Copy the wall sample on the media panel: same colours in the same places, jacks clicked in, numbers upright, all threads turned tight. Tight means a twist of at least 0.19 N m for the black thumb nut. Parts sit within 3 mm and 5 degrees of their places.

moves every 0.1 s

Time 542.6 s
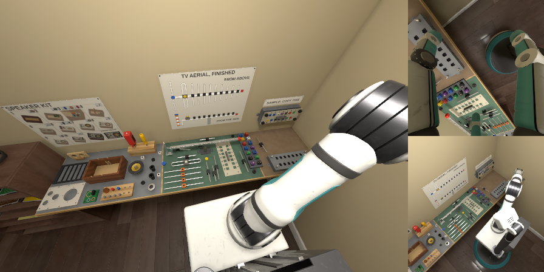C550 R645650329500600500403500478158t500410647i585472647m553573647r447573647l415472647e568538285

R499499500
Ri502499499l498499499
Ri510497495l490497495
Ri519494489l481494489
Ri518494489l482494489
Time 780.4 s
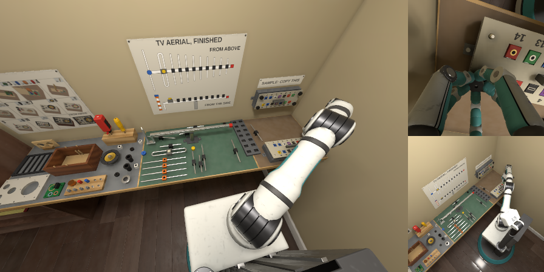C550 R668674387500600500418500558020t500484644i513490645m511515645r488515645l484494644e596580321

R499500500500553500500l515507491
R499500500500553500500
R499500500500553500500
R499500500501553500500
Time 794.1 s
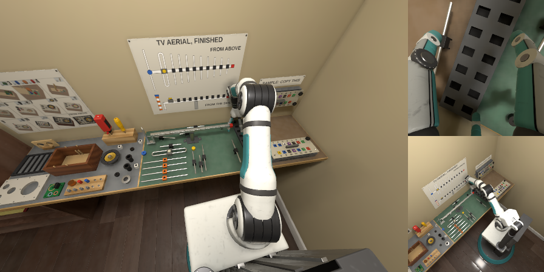C550 R566672415531592478413537533158t500410647i585472647m553573646r448572647l415472647e542567338

R528500499
R520500495t500501500i499500500m499498501r500499500l501501500
R510498495t500505500i495501500m497495500r502496500l505502500
R503497497t500508500i492503500m495493500r504494500l508503500
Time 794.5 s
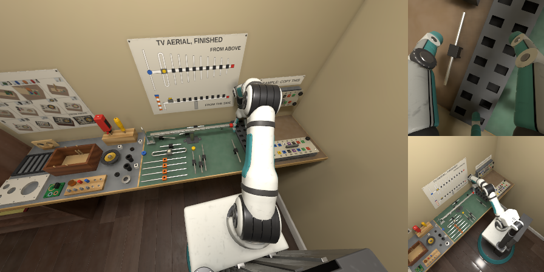C550 R573672414531593478413537533156t500413647i582473647m551570647r449570647l418473647e545567338

R499496498t500510500i491503500m494492500r506492500l510503500
R499496498t500510499i490503499m494492499r506492499l510503499
R499496498t500508499i490503499m494491499r506492499l510503499
R500496498t500506500i490503500m494491500r506492500l510503500
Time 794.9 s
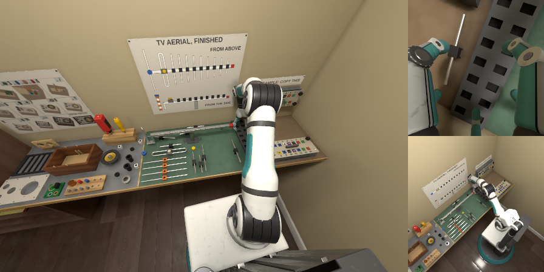C550 R573671414531592479413537533134t500425646i571477647m544560646r456560647l429477647e545566337

R500496498t500505500i490503500m494491500r506492500l510503500
R500496498t500506500i490504500m493491500r506491500l510503500
R499496498t500507500i489504500m493491500r506491500l511504500
R499495498t500508500i489504500m493491500r507491500l511504500
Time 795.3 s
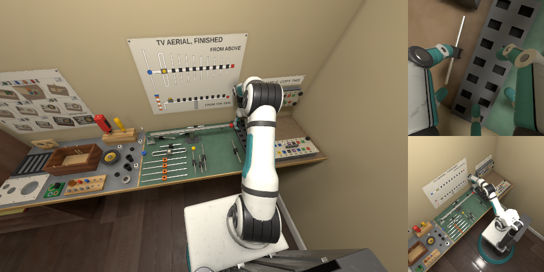C550 R573670413532592479413537533110t500433646i557481647m535549646r464549647l443481647e545565336

R500495497t500509500i489504500m493490500r507491500l511504500
R500495497t500509500i489504500m493490500r507491500l511504500
R500495498t500509500i489504500m493490500r507491500l511504500
R499495498t500509500i488503500m493491500r507490500l512504500
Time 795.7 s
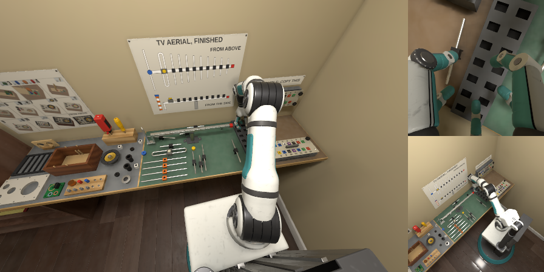C550 R573668413532592479413537533084t500444646i545486647m527537647r472539647l455486647e545564335

R499495497t500509500i488503500m493490500r507490500l512504500
R499495497t500510500i488503500m493490500r507490500l512504500
R499494498500499501500t500511500i489504500m493490500r507490500l511503500
R498494498t500511500i489504500m493491500r507490500l511503500
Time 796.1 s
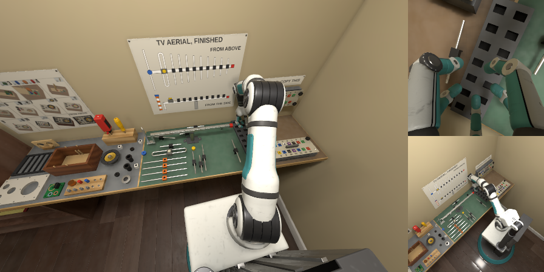C550 R572666412531593479413537532057t500456647i531490647m519526647r480527647l469490647e545562334

R498495498500498501500t500511500i493503500r507490500l506502500
R498495499501497502500t500511500i494502500m497496500r504495500l506502500
R497495499501497503500t500511500i496501500m497497500r503496500l504501500
R497495499500496504500t500511500
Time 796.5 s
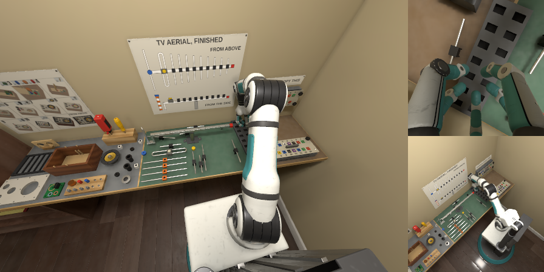C550 R571664412529594481410533529038t500470647i524492647m515521647r485520647l476492647e545560333

R497496499500496504500t500503498i493502497m496494497r505494497l507502497
R497495499501496504500t500501500i499500500m500499500r501499500l501501500
R496495499501495504500t500502500r500501500
R496495500501495504500t500504499i496501498m498497498r502497498l504501498
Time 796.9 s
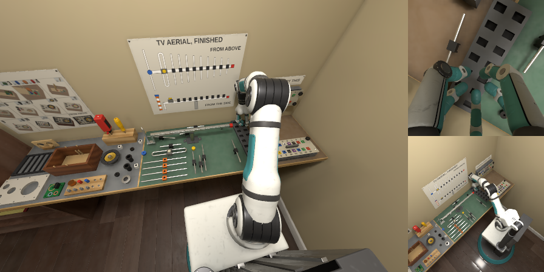C550 R569662412525596483407528522032t500474646i522493647m514519646r487519647l478493647e545558331

R496496500501495504500t500510496i487504493m492489493r507490493l513504493
R495495499501494504500t500501500i501500500m501501500r499501500l499499500
R491491499503490508500t500501500i499501500m499499500r500499500l501500500
R487488500504485512500t500496503i508498504m505507504r495507504l492497504
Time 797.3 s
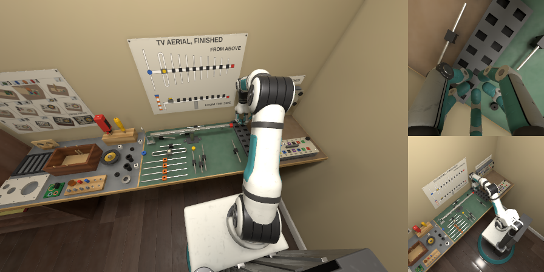C550 R565660412517598489402518511024t500478645i518494645m511515644r489515645l482494645e545556328

R485486501505482513500
R484487501506482512500
R484488501505485510500
R483491501504489507500
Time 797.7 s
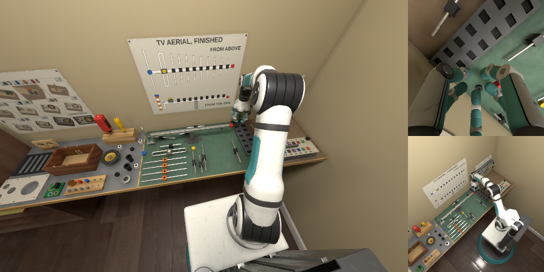C550 R558655414502600499401502487032t500476647i522493646m514519646r486519646l478492646e546551322

R482495501502494504500
R481498501
R481499501
R481499501
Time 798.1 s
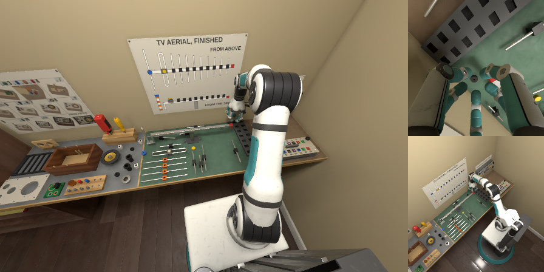C550 R549654415500600500401500484032t500476647i522493646m514519646r486519646l478492646e543550322

R481499501
R481499501
R481499501
R481499501
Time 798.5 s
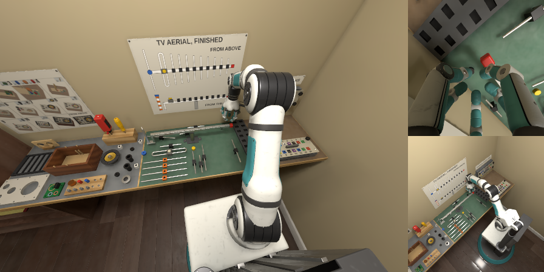C550 R541654416500600500401500484032t500476647i522493646m514519646r486519646l478492646e540550322

R482500501
R484500501
R490499501
R497499500
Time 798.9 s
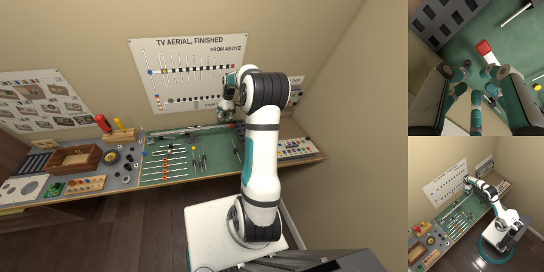C550 R535654416500600500401500484032t500476647i522493646m514519646r486519646l478492646e538551323

hold
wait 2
R497502501
R494506503
R495510505
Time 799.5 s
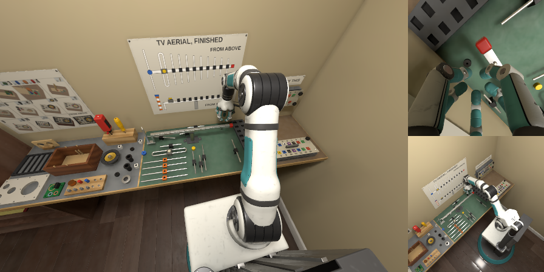C550 R534655417500600500401500484032t500476647i522493646m514519646r486519646l478492646e537552324

R498511505
R500511505
R501512505
R501516508
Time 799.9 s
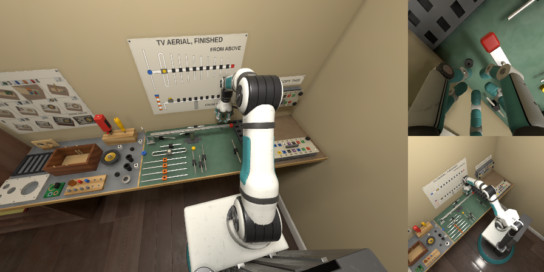C550 R533660419500600500401500484032t500476647i522493646m514519646r486519646l478492646e537555328

R501522510
R501526508
R501528504
R500528501
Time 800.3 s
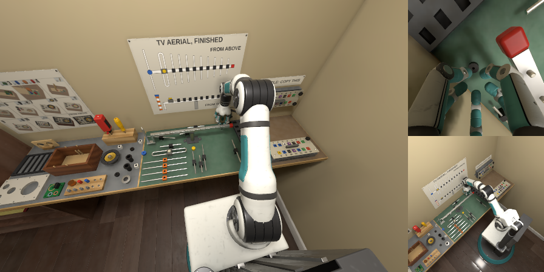C550 R533672423500600500401500484032t500476647i522493646m514519646r486519646l478492646e537561333

R500524499
R500514499
hold
hold
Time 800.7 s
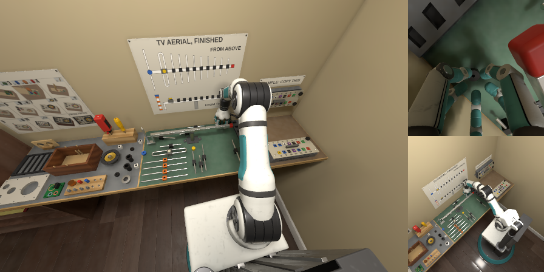C550 R533679423500600500401500484032t500476647i522493646m514519646r486519646l478492646e537564336

hold
R501502500500506500500
R502507501500513500500
R502510502500514500500
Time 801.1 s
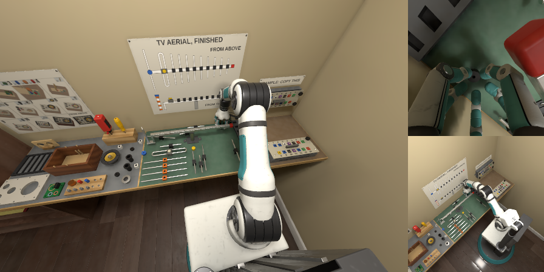C550 R533681424500600500400500493032t500476647i522493646m514519646r486519646l478492646e537565337

R502510501500512500500
R502511500501507500500
R501511500t500502500i499500500m499499500r501499500l501501500
R500508499t500506500i496501500m498497500r503496500l504502500
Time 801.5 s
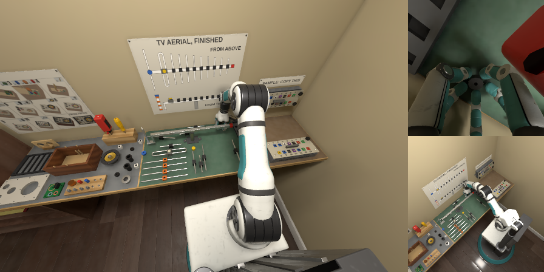C550 R534686424500600500400500505032t500476647i522493646m514519646r486519647l478492647e537567339

hold
Rt500506500i495501500m497497500r503496500l505501500
Rt500505499i496501500m497497500r503496500l505501500
Rm497496500r502497500
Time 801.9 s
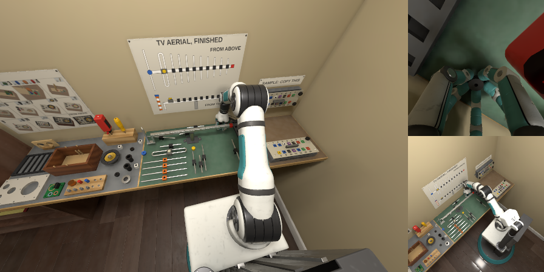C550 R534686425501600500400501505023t500480648i518494647m512516647r489516647l482494647e536568339

Rt500506497i494502497m497495497r504495497l506502497
Rt500512493i484505490m491487491r509487490l515506490
R500500499t500518489i477508484m487481485r514481484l523508484
R500492499r513481485l522508485
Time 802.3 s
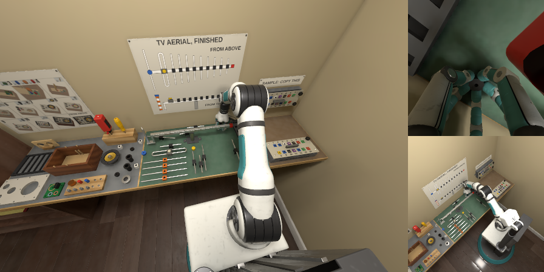C550 R534686425500600500400500505019t500482646i517494646m510515646r491514646l484494646e537568339

R500481499t500518489i475508483m487480484r513480484l522508484
R501466498l522509484
R502456497
R503449496
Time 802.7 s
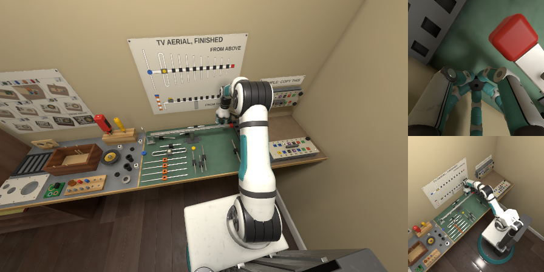C550 R534674424500600501400500504018t500482646i517495646m510515645r491514645l485494645e537562334

R505446495
R508446494
R514452491
R531471485499498500500
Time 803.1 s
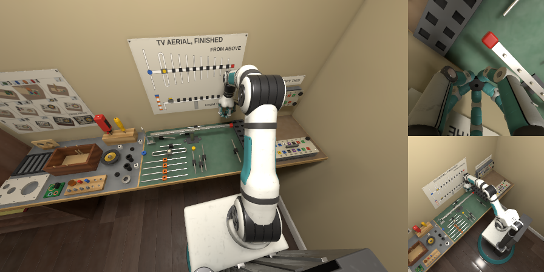C550 R537652422500600501400500504018t500482646i517495646m510515645r491514645l485494645e539553325

R548491479499497500500
R556503477500496501500m488479485r513480485l522510485
R556505477500496500500
R556506476500496500500
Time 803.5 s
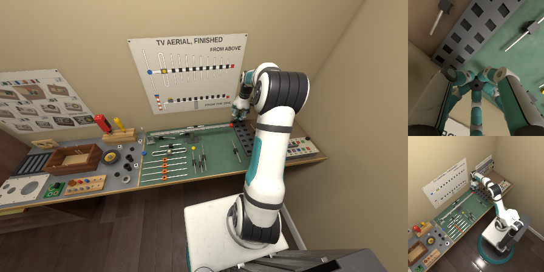C550 R559651412499600500400499499018t500482646i517494646m510515645r491514645l485495645e546548319

R555506476500496500500
R556506476500496499500
R556506477500496499500
R555506476499496499500i474508482m488478484
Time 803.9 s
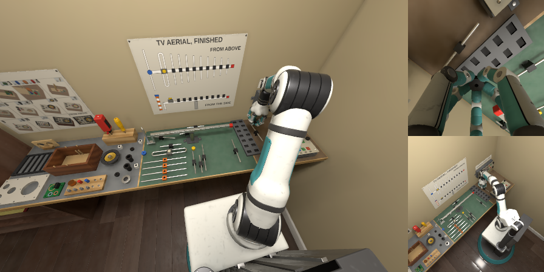C550 R584654402499600501400499493019t500482646i517494646m510515645r491514645l485495645e555547315

R555506476500496499500
R555505476500496500500
R555505476500496500500
R555506477500496499500
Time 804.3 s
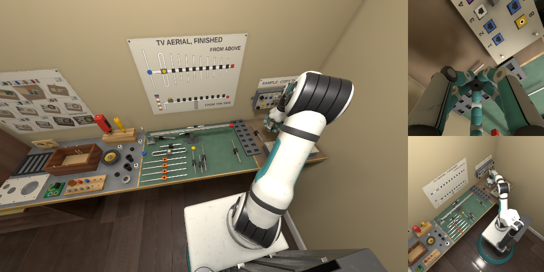C550 R604656393499600500401499487018t500482646i517494646m510515645r491514645l485495645e564548312

R555506477500496499500
R555506476500496499500m488478484r512479485
R555506476500496499500
R554506476500496500500
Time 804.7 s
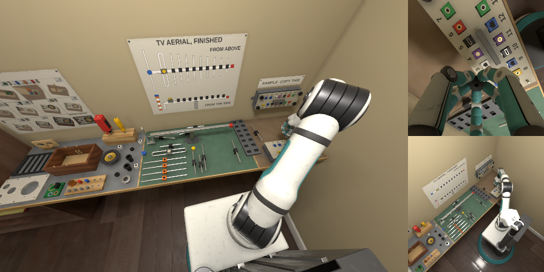C550 R632660382500600500402500480018t500482646i517494646m510514645r491514645l485495645e574551311

R554505476500496500500
R555505476500496499500
R554505476500496499500
R550505478500496499500
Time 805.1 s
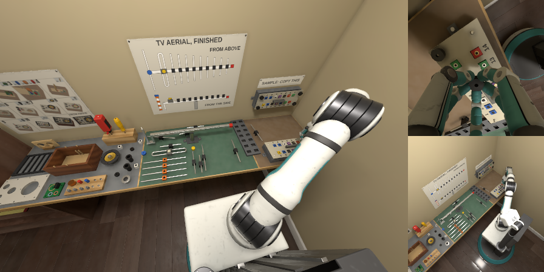C550 R656662372499600500403499474018t500482646i517494646m510514645r491514645l485495645e586559310

R544504481500497499500
R532502490
R521500498
R509499501
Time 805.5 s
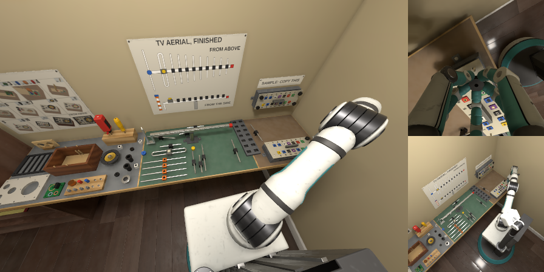C550 R670664368500600500404500472018t500482646i517494646m510514645r491514645l485495645e594566310

R502500500500499500500
hold
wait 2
Rt501518490i474509481m489478484r511479485l521510485
R498498499
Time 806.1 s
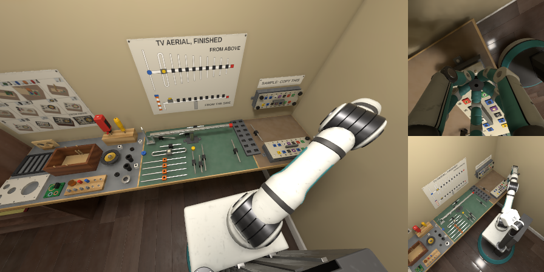C550 R671664368499600500404499471019t500482646i517494646m510514645r491514645l485495645e595567310

hold
hold
hold
R498504500500500499500
R498509501500500498500
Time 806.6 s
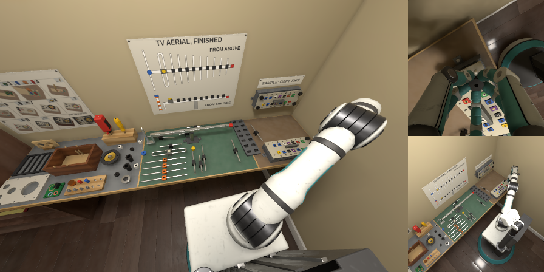C550 R671664368500600500404500471019t500482646i517494646m510514645r491514645l485495645e595566310

R498512500
R499513500
R499510499
R499506499
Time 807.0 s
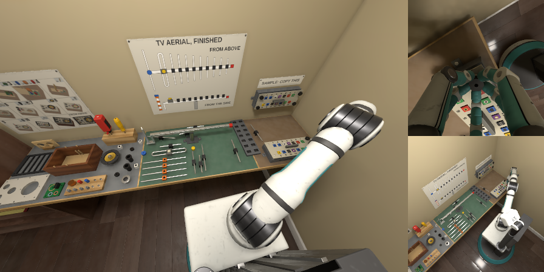C550 R671670368501600500404501471019t500482646i517494646m510514645r491514645l485495645e595568311

R499504499
R499504499
R499504499
R499504499t501518490m490477484r511479486
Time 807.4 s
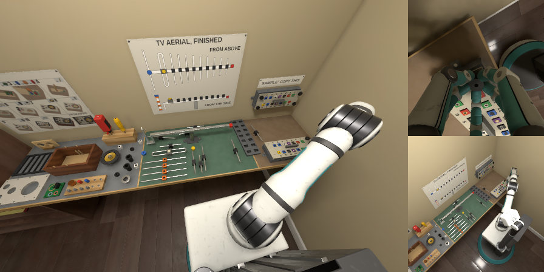C550 R671672368501600500404501471019t500482646i517494646m510514645r491514645l485495645e596569311

hold
hold
R499501500500522500500t501517490i475509482m490478485r510480486l520510486
R500501500500543500500t501516491i476508483m491479486r509482488l519510487
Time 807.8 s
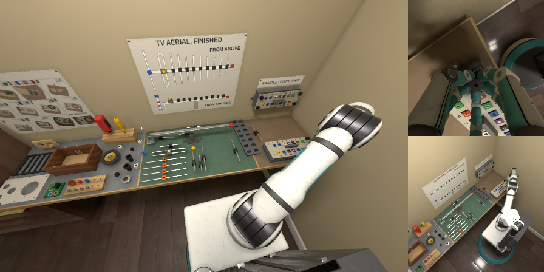C550 R671673368501600500401501483019t500482646i517494646m511514645r491514646l485495645e596569312

R500501500500551500500t501515491i477508484m491480487l518509488
R500501500500553500500t501515492m492480487r508482489l517508489
R500501500500554500500t501515492i478509485
R500501499500554500500t501515492m492481488r507483489
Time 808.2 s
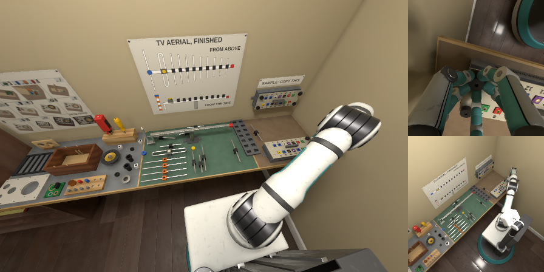C550 R671673369501600499418501557019t500482646i517494646m511514645r491514646l484495645e597570312

R500501499500554500500t501514492r507483490l516507490
R500501499500554500500t501514492
R500501499500554500500t501514492
R500501499501554500500t501514492m491482488
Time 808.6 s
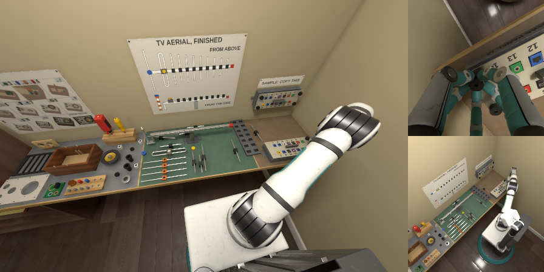C550 R671673368500600498483501599019t500482646i517494646m511514645r491514646l484495645e597570312

R500501499501554500500t501514492
R500501498500554500500t501514492i479509485
R500501498500554500500t501514492
R500501498500554500500t501514492
